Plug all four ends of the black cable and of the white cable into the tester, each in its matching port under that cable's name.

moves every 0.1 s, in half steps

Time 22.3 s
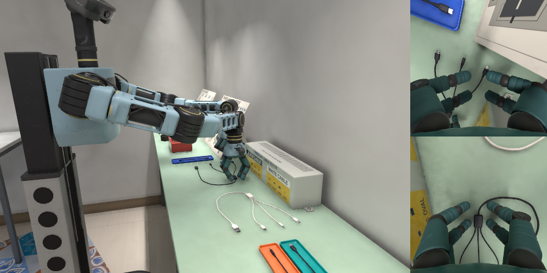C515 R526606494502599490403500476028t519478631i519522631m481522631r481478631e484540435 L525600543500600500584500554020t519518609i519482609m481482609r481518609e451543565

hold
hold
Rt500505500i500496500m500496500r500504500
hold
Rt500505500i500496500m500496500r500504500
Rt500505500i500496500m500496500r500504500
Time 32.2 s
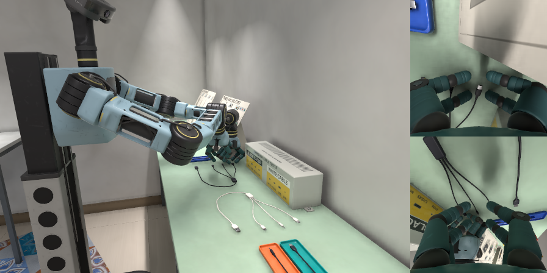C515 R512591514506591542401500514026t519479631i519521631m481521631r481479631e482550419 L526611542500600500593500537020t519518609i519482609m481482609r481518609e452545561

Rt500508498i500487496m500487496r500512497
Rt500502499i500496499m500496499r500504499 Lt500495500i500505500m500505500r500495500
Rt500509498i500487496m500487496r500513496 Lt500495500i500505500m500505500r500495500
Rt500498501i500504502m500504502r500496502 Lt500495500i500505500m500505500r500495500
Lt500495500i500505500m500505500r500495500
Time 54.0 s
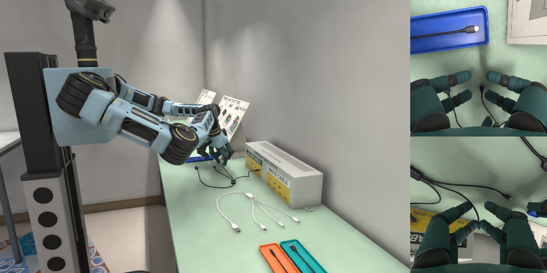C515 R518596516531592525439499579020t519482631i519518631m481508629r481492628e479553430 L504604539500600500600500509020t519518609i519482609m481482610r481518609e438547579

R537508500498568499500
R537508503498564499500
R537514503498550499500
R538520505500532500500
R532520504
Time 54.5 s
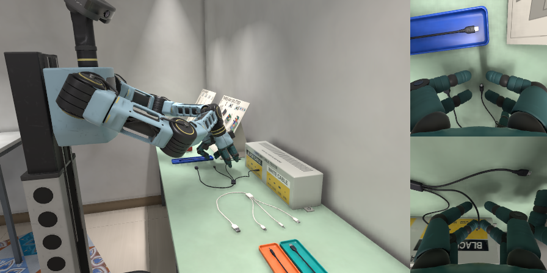C515 R526599517537592509475500597020t519482631i519518631m481508629r481492628e477551440 L504604539500600500600500509020t519518609i519482609m481482610r481518609e438547579

R520514502
hold
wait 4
R499498497
hold
hold
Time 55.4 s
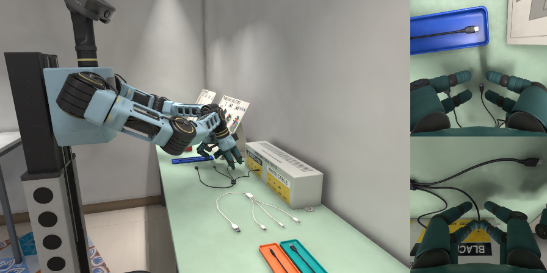C515 R529601517538592509477500597020t519482631i519518631m481508629r481492628e477550442 L504604539500600500600500509020t519518609i519482609m481482610r481518609e438547579

hold
R501498498500502500500
R504498497
R507498499
R507498499
R505498498
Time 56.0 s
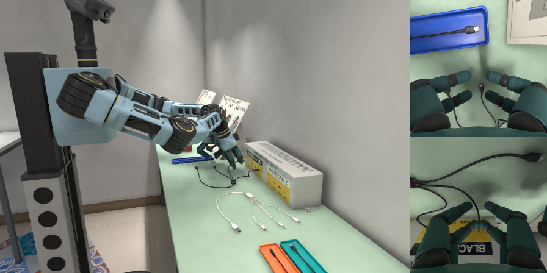C515 R530601517538592508478500598020t519482631i519518631m481508629r481492628e477550443 L504604539500600500600500509020t519518609i519482609m481482610r481518609e438547579

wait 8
R499500497
R501500498
R503500499
R504500500
R507500499
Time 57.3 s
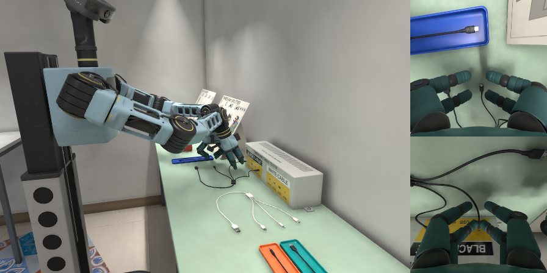C515 R531601518538592508478500598020t519482631i519518631m481508629r481492628e477549444 L504604539500600500600500509020t519518609i519482609m481482610r481518609e438547579

R508500498
R510498499
R510498499
R512498500
R512498500e506482510
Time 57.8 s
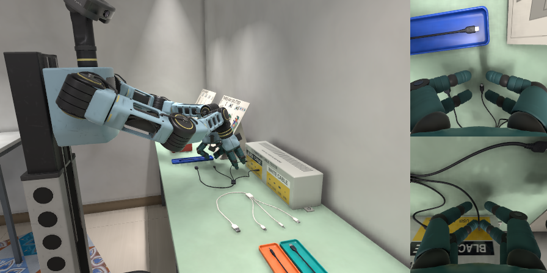C515 R532601518537592508478500598020t519482631i519518631m481508628r481492628e477548445 L504604539500600500600500509020t519518609i519482609m481482610r481518609e438547579

R513500501
R514500499
hold
hold
R505498498
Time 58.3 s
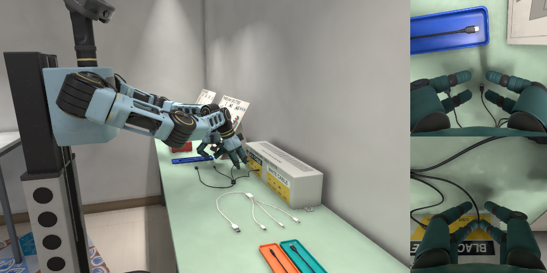C515 R534601518537592508478500598020t519482631i519518631m481508628r481492628e477546446 L504604539500600500600500509020t519518609i519482609m481482610r481518609e438547578

hold
hold
R504498497
hold
R499498497
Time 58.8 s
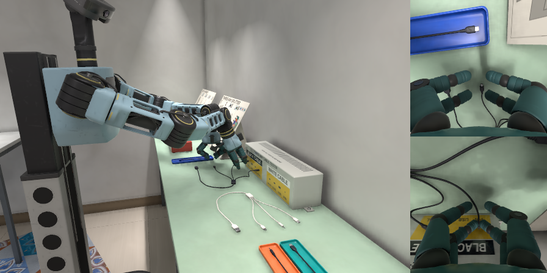C515 R534601518538592508478500598020t519482631i519518631m481508628r481492628e477546446 L504604539500600500600500509020t519518609i519482609m481482610r481518609e438547578

R497498498
R495498497
R495498497
hold
hold
hold
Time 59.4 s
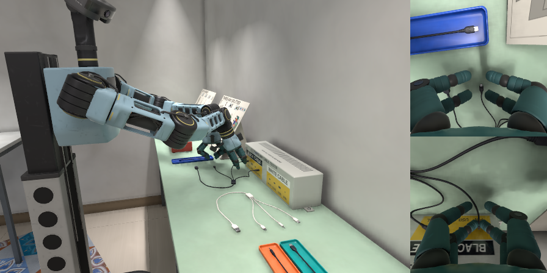C515 R534601518538592508478500598020t519482631i519518631m481508628r481492628e477546445 L504604539500600500600500509020t519518609i519482609m481482610r481518609e438547579

hold
Rt500498501i500503500m500509502r500492502
Rt500498500m500516503r500484503
Rt500498500m500517503r500482503
Rm500509502r500490502
R497496496m500501500r500498500
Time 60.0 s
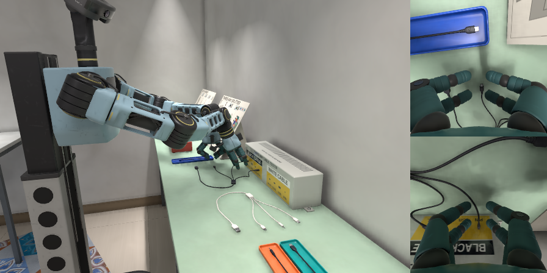C515 R533601518538592508478500598025t519480631i519520631m481523631r481477631e477546445 L504604539500600500600500509020t519518609i519482609m481482610r481518609e438547579

R496484495m500497500r500502500
R492470493500496500500 L499500497
R492460489500482500500r500502500 L501504489500498500500
R492458482500464500500 L503512481500494500500
R495462476500450500500 L508524473500490500500
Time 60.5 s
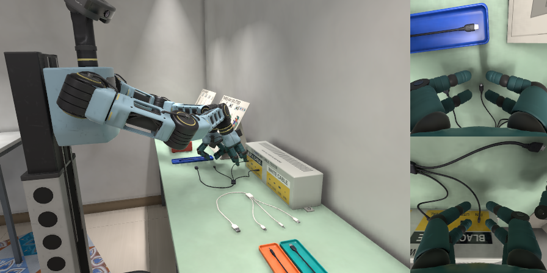C515 R532596517537592511471500596025t519480631i519520631m481520631r481479631e479546441 L504604538500600500599500510020t519518609i519482609m481482610r481518609e439547578

R494466474500444500500 L509534471502490501500
R494472478500452500500 L506536476500492500500
R495478484500464500500 L502530488
R496486491500478500500 L498520495
hold
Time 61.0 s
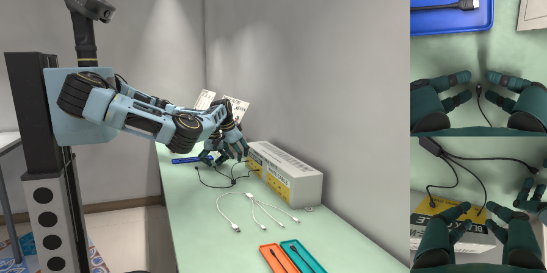C515 R532590514532592522443500582025t519480631i519520631m481520631r481480631e482546432 L506611534500600500599500515020t519518609i519482609m481482610r481518609e441550574

L498502499
hold
hold
L498470495501506498500
L499444490501512498500
L500444491500512500500
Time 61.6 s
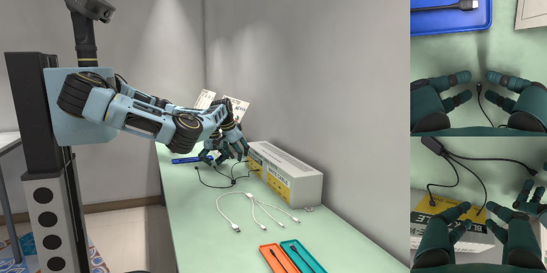C515 R532590514532592522442500581025t519480631i519520631m481520631r481480631e482546432 L506608534501600500599500513020t519518609i519482609m481482610r481518609e441549575

hold
hold
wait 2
L497498498
hold
hold
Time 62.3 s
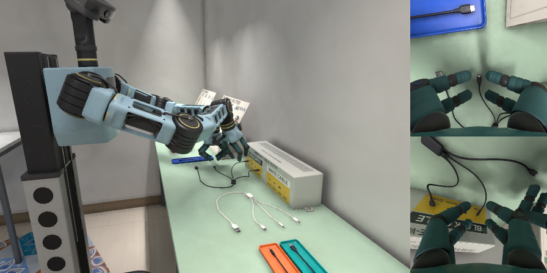C515 R532590514532592522442500581025t519480631i519520631m481520631r481480631e482546432 L506604533500600500600500510020t519518609i519482609m481482610r481518609e442547575

hold
L498520503500494500500
L498538508500488500500
L496546507
L498538503501492498500
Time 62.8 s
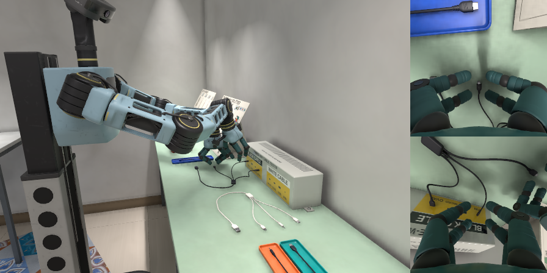C515 R532590514532592522442500581025t519480631i519520631m481520631r481480631e482546432 L506609534499600499599501514020t519518609i519482609m481482610r481518609e441549574

hold
L498510499
hold
hold
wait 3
Rt500502500i500496499m500496499r500504499 Lt500495500i500505500m500505500r500495500
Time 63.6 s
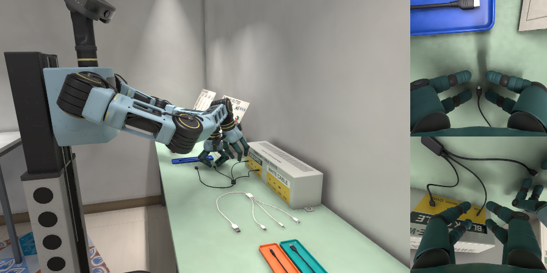C515 R532590514532592522442500581025t519480631i519520631m481520631r481480631e482546432 L506611534500600500599500516019t519517609i519482609m481482610r481518609e440550574

Rt500506499i500489497m500489497r500511497
Rt500502500i500496499m500495499r500504499 Lt500495500i500505500m500505500r500495500
Rt500507498i500490497m500490497r500510497 Lt500495500i500505500m500505500r500495500
Rt500499500i500504501m500505501r500496501 Lt500495500i500505500m500505500r500495500
Rt500498501 Lt500495500i500505500m500505500r500495500
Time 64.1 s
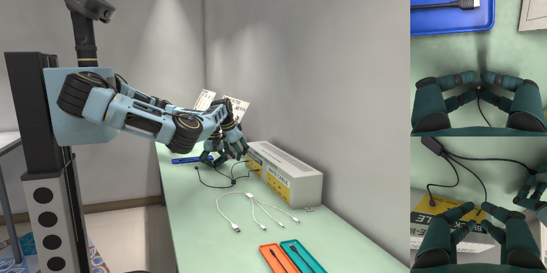C515 R532590514532592522442500581013t519485630i519513629m481513630r481487629e482546432 L506611534500600500599500516003t519509609i519490609m481490609r481510609e440550574

Ri500506502 Lt500495500i500505500m500505500r500495500
Lt500496500i500505500r500497500
R492500498500494500500 L498498499t500498498i500503497m500504497r500496497
R480504496500482500500 L498498499i500502498m500503498r500497498
R463508493502466501500 L499490497t500498499i500503498m500504498r500496498
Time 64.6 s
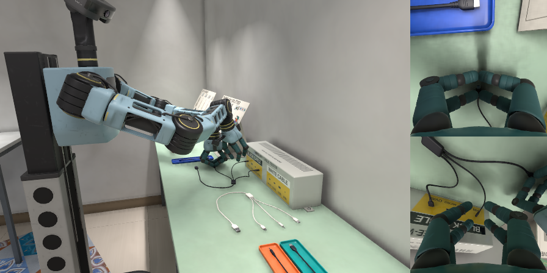C515 R530591514531592524438500578019t519482631i519517631m481518631r481483631e482546431 L506611534500600500599500516000t519506609i519493609m481492610r481508610e440550574

R446512491503448499500 L500474496m500504498r500496498
R434514491504438497500 L504464493500508500500
R427516491504430497500 L509464491500522500500
R426518493503428499500 L517468491500534500500t500498498
R428518494503428499500 L521472491500542500500
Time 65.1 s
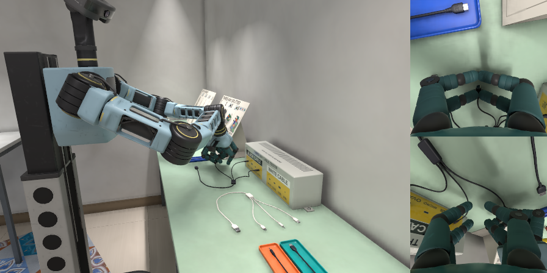C515 R517594512519591536411500545019t519482631i519517631m481518631r481482631e482550421 L508605533500600500600500504000t519505609i519493609m481492610r481508610e442548574

R434522500503434499500 L521476491500540500500t500499498i500502498
R446526511503444499500 L517480491500532500500t500499499
R462532523502460501500 L510488494500520500500t500499499
R481534531502476501500 L504492497
R493528528 Lt500499499
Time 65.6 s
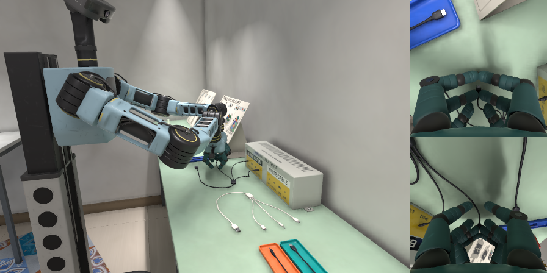C515 R508599515507591541401500516019t519482631i519517631m481518631r481482631e480552420 L511602532500600500599500486000t519506609i519493609m481492610r481508610e445545572

R498516520 L498498499501502498500
hold
hold
Lt500499499
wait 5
R499500502
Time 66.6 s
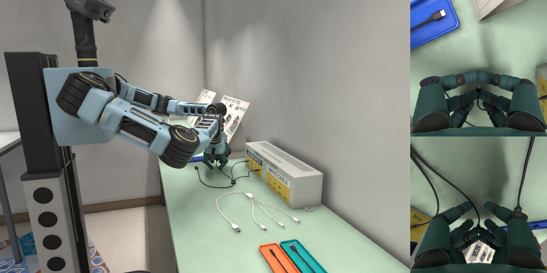C515 R508601518506591542401500514019t519482631i519517631m481518631r481482631e480553422 L511602532500600500599500485000t519506609i519493609m481492610r481508610e445545572

R501500507 Lt500500499i500501498
R501502510
Li500501499
R500500504
Lt500499500
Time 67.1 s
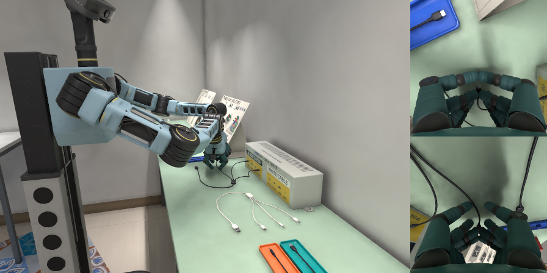C515 R509602519506591542401500514019t519482631i519517631m481518631r481482631e480553424 L511602532500600500599500485000t519507608i519493608m481492610r481508610e445545572

hold
hold
Rm500487497r500513497 Li500502499
Rm500486495r500514495
Rm500486495r500514495
Rm500487495r500513495 Lt500499499
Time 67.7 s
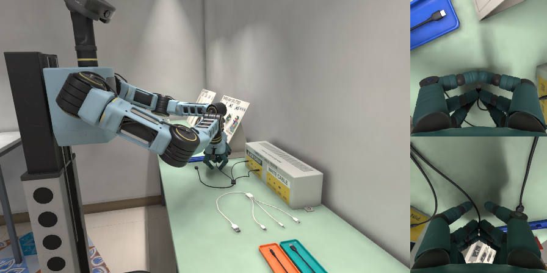C515 R509602519506591542401500514019t519482631i519517631m481509628r481492628e480553424 L511602532500600500599500485000t519506608i519493608m481492610r481508610e445545572

Rm500487494r500514494
Rm500487493r500514493
hold
hold
Rr500513493
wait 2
Lt500499500i500501500m500503498r500497498
Lt500505501i500495501m500498499r500502499
Lt500511501i500490501m500492499r500508499
Lt500512500i500489500m500490499r500510499
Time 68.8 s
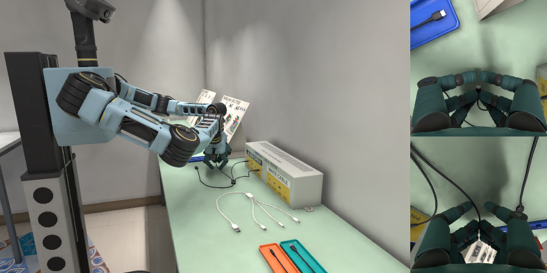C515 R509602520506591542401500514019t519482631i519517631m481509628r481492628e480553424 L511602532500600500599500485006t519511609i519489609m481490609r481510609e445545572

Lt500508500m500492500
Lt500503500i500497500
Li500499500r500502500
hold
L499492502
L499478506
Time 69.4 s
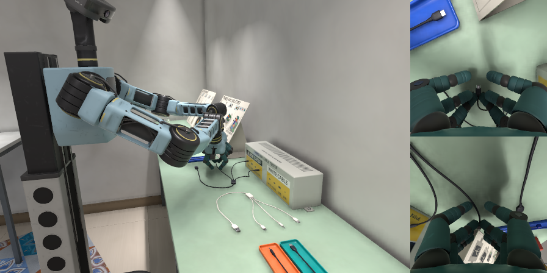C515 R509602520506591542401500514019t519482631i519517631m481509628r481492628e480553424 L511602532500600500599500485021t519519609i519482609m481482609r481518609e445545572

L490466510500496500500
L471460511500490500500
R498496495500506500500 L448468508500482500500
R501492487500516500500 L431480501500476500500e463512534
R503486474500532500500 L420500497501472503500
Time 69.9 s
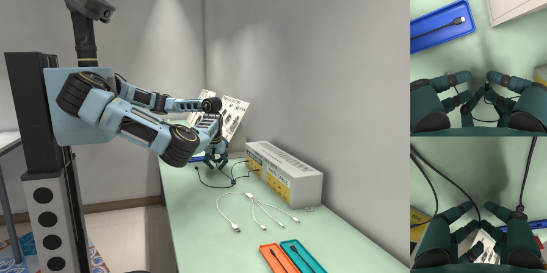C515 R509601519507591542401500517019t519482631i519517631m481509628r481492628e480553423 L505596534501600500600499493021t519519609i519482609m481482609r481518609e441544578

R507482463500548500500 L419516494501468503500
R510478457500560500500 L422528491501466503500
R511478456500566500500 L429534492499466502500
R513478457500568500500 L439532494499470502500
R515478460500568500500 L450526495499476502500
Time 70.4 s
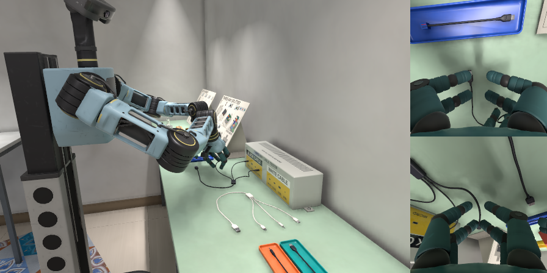C515 R511597511522591536415500553019t519482631i519517631m481509628r481492628e479554417 L490601533501600500599499515021t519519609i519482609m481482609r481518609e432549583

R526484462500568500500 L466518495499484502500
R541494463500568500500
R554504464500568500500 L492504498
R563510464499568497500
R564510467499564497500
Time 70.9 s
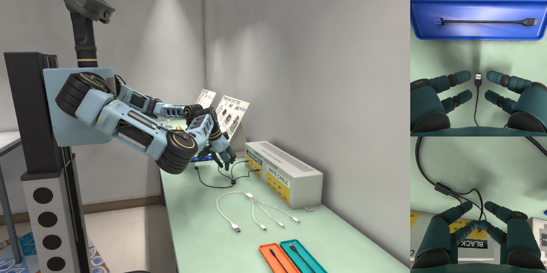C515 R520597503536591522449499586019t519482631i519517631m481509628r481492628e479555418 L486603532500600500597500522021t519519609i519482609m481482609r481518609e429550584

R564512471499560497500
R560514478501548498500
R551522490500530500500
R537520495
R522514498
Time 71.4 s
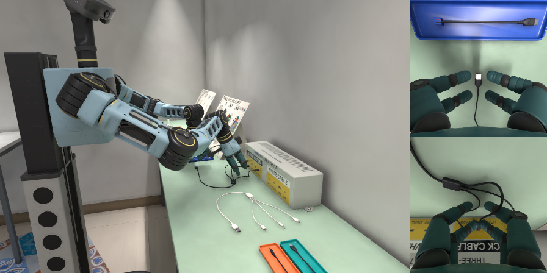C515 R532600500541591510477500597019t519482631i519517631m481509628r481492628e479555424 L486603533500600500597500522021t519519609i519482609m481482609r481518609e429550584

hold
R501500498501500498500
hold
hold
hold
hold
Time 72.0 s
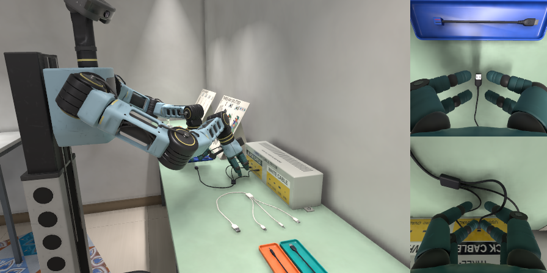C515 R533601500542590510477500597019t519482631i519517631m481509628r481492628e479555424 L486603532500600500597500522021t519519609i519482609m481482609r481518609e429550584

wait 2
R503500499498500499500
R506500501497502501500
R508498502
R508498502
R506498501
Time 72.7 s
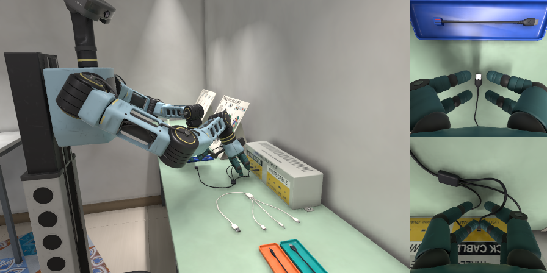C515 R535601500541591508478501598019t519482631i519517631m481509628r481492628e479554426 L486603533500600500597500522021t519519609i519482609m481482609r481518609e429550584

R503498499
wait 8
R501498498
R503498499
R507498499
R509498500
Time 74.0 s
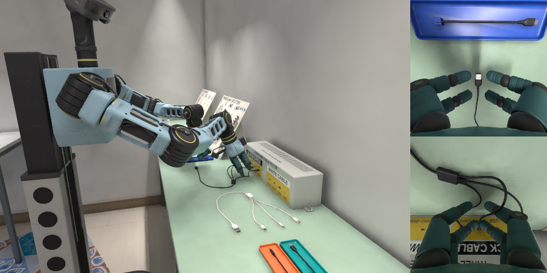C515 R536601500541591508478501598019t519482631i519517631m481509628r481492628e479554427 L486603532500600500597500522021t519519609i519482609m481482609r481518609e429550584

R512500500
R512500500
R513500501
R515498502
R518498501
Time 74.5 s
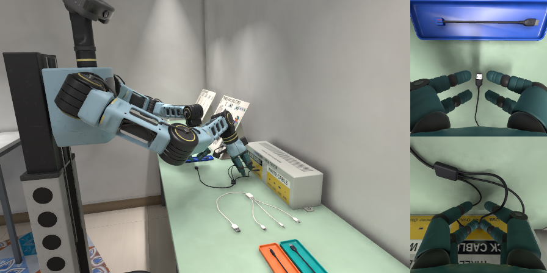C515 R537601501541591508478501598019t519482631i519517631m481509628r481493628e480553428 L485603532500600500597500522021t519519609i519482609m481482609r481518609e429550584

R518500501
L501500498
hold
hold
hold
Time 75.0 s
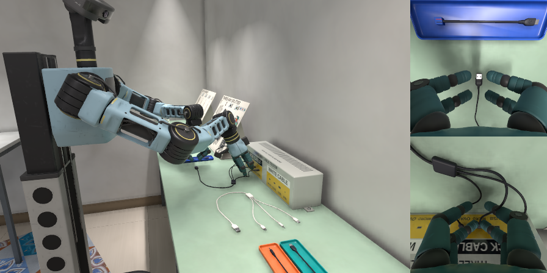C515 R538601501541591508478501598019t519482631i519517631m481509628r481492628e480552429 L486603532500600500598500522021t519519609i519482609m481482609r481518609e430550584

hold
R503498499
R498498499
R497498498
R495498497
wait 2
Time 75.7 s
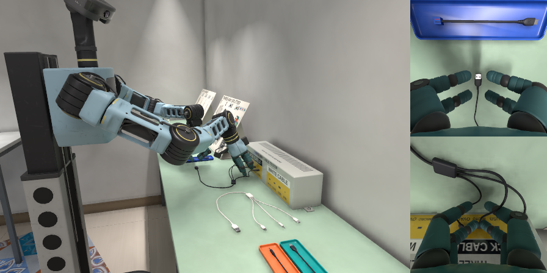C515 R538601501541591508478501598019t519482631i519517631m481509628r481492628e480553428 L486603532500600500598500522021t519519609i519482609m481482609r481518609e430550584

R497498498
hold
hold
Rt500498500i500503500m500514504r500485504
Rm500516504r500482504
Rt500498500m500517504r500481504
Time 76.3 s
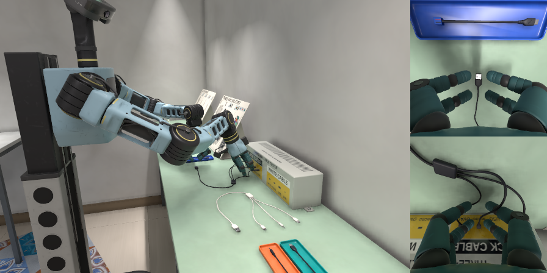C515 R538601501541591508478501598023t519480631i519520631m481520631r481481631e480553428 L486603532500600500598500522021t519519609i519482609m481482609r481518609e429550584

Rm500506501r500493501
R497492498m500499500r500501500
R496478495r500503499
R493464492500488500500
R492460486500470500500
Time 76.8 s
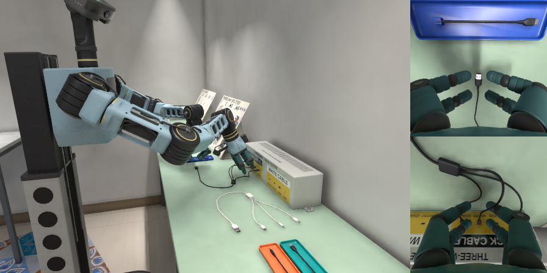C515 R537598500541591510476501597025t519480631i519520631m481521632r481479631e480552427 L486603532500600500598500522021t519519609i519482609m481482609r481518609e429550584

R493460480500454500500r500501500 L499510497500502500500
R493464476500446500500 L497530496500504500500
R495468476500448500500 L498542495500506500500
R496474482500458500500 L497542496
R498482487500472500500 L499528497501504498500
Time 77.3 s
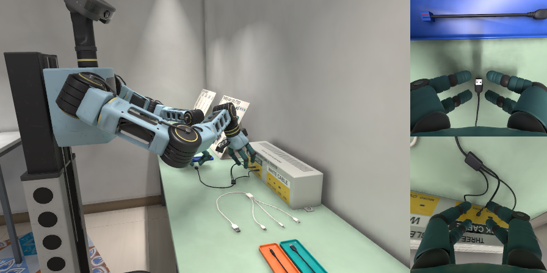C515 R536591497536591522445501584025t519480631i519521631m481521632r481480631e482551417 L486609532500600500598501520021t519519609i519482609m481482609r481518609e429551583

L498516499
R497496496
R497498496500498500500
hold
hold
hold
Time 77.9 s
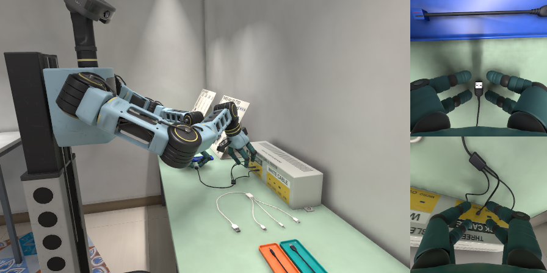C515 R536590496535591524442501581025t519480631i519521631m481521632r481480631e482550415 L486611532500600500598500519021t519519609i519482609m481482609r481518609e429552583

Rt500501500m500498500 Lt500495500i500505500m500505500r500495500
Rt500505499i500494499m500493498r500506499
Rt500502500i500497500m500497500r500502500 Lt500495500i500505500m500505500r500495500
Rt500505499i500493498m500493498r500507498 Lt500495500i500505500m500505500r500495500
Rt500499500i500500501m500501500r500499500 Lt500495500i500505500m500505500r500495500
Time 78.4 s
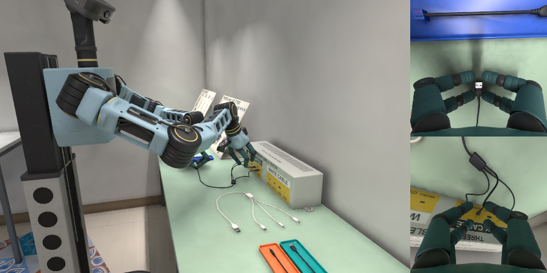C515 R536590496535591524442501581016t519484631i519516630m481515630r481484630e482550415 L486611532500600500598500519007t519511609i519488609m481488609r481512609e429552583

Ri500501500 Lt500495500i500505500m500505500r500495500
Ri500502501m500503501 Lt500495500i500505500m500505500r500500501
Lt500495500i500505500m500500499r500500499
R496500500500498500500 Lt500499498i500502498m500503497r500496497
R479502504500490500500 L498500499t500496495i500507493m500509492r500489492
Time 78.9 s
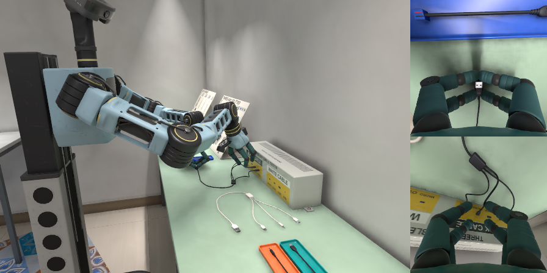C515 R536590496535591524441501581020t519482631i519518631m481518631r481482631e482550415 L486610532500600500598500519000t519506609i519493609m481490609r481511609e429552583

R457504508500478500500 L498496499t500499497i500503496m500506496r500493496
R425508516500464500500 L498494499t500501500i500500499m500503498r500496498
R403510522502452501500 L499490497i500499500
R390512526501444503500 L500480496
R384512527501442503500 L501470494500504500500
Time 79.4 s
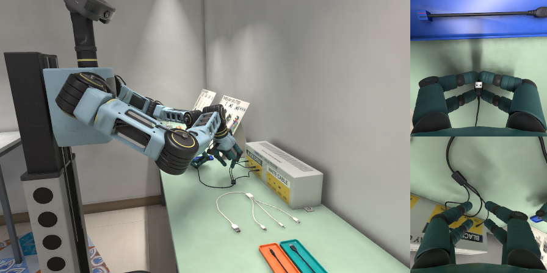C515 R522592500529590532424501565020t519482631i519518631m481518631r481482631e480553411 L486609532500600500598500519000t519507608i519493608m481490609r481511610e429552583

R382512528499440502500 L507466492500516500500t500495497i500507495m500510493r500489493
R382514528501440503500e492508489 L514468492500528500500t500491493i500514489m500517486r500483486
R381514530501438503500 L518472492500538500500t500490492i500515487m500519483r500481483
R386514533501440503500 L519476490500540500500t500494495i500510492m500515487r500485487
R402520537502448501500 L517480491500534500500t500498498i500504496m500511492r500489491
